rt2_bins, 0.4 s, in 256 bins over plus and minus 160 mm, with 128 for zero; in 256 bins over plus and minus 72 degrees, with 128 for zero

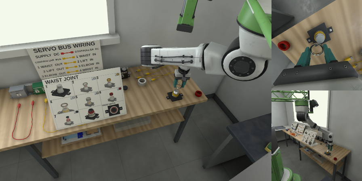R 717 125 87, 0 0 -100, -30 95 0, 45. Base. Camera -173 212 895, 67 16 -72, 27 -96 4

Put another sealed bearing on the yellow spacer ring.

0 107 132 122 128 128 128 159 128 128 128
